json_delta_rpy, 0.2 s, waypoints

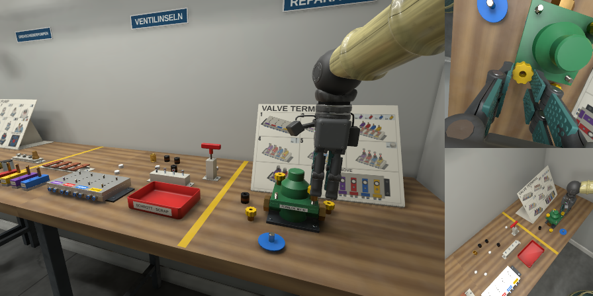R 800 -197 116, 0 0 -100, 99 16 0, 26. Base. Camera 313 -227 321, 84 48 -26, 50 -87 -1

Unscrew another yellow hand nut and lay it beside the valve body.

{"arm": {"position": {"x": 0.3, "y": -0.3, "z": -0.9}, "rotation": {"roll": 0.0, "pitch": 0.0, "yaw": -0.3}, "grip": 0.15}, "base": {"forward": -0.1, "left": 0.0, "turn_left": 0.0}}
